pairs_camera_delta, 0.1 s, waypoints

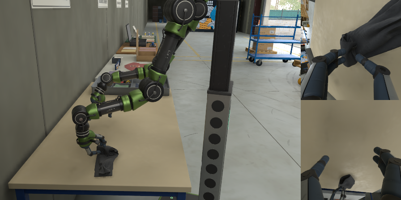R -311 103 1676, 9 99 12, 90 -13 41, 110, tips 0 -64 145, 12 63 147, -12 63 147. L -252 241 1362, 43 51 74, -46 83 -31, 23, tips 0 20 146, 12 -20 147, -12 -20 146. Base. Camera 1556, 2 -95 -32

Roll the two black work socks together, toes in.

R: position x=+1 y=+0 z=+0 grip=+1 thumb thumb_x=+0 thumb_y=-1 thumb_z=+0 index index_x=+0 index_y=+0 index_z=+0 middle middle_x=+0 middle_y=+0 middle_z=+0 | L: position x=+2 y=-3 z=+3 rotation rx=-2.1 ry=-1.2 rz=+1.7 grip=+33 thumb thumb_x=+0 thumb_y=+17 thumb_z=+0 index index_x=+0 index_y=-17 index_z=+0 middle middle_x=+0 middle_y=-17 middle_z=+0 | base forward=+0 left=+0 turn_left=+0.0
